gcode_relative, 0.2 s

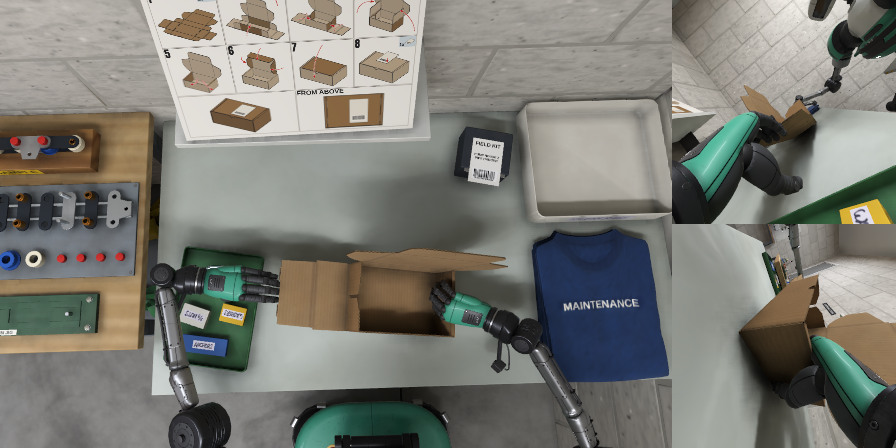R 570 -139 23, 58 29 -76, -1 94 35, 3, tips 16 33 124, 22 52 125, 4 52 125, -12 51 121, -26 51 109. L 576 277 91, -10 -70 -70, 10 70 -71, 68, tips 15 -5 124, 21 -88 125, 4 -87 125, -13 -92 122, -28 -95 107. Base. Camera 510 113 1211, 20 -1 -98, -3 -100 0

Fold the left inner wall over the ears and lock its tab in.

T1 G91 G1 X0.4 Y-0.9 Z-0.3 A0.6 B-0.1 C-0.1 S0.0
T1 M100 (little) -1.3 1.4 -0.4
T2 G91 G1 X-0.6 Y-12.6 Z0.3 A0.0 B0.0 C0.0 S64.2
T2 M100 (thumb) 0.7 -1.1 -0.2
T2 M100 (index) 0.0 1.5 0.0
T2 M100 (middle) 0.0 -2.0 0.0
T2 M100 (ring) 0.1 1.1 0.1
T2 M100 (little) 0.8 6.0 1.5
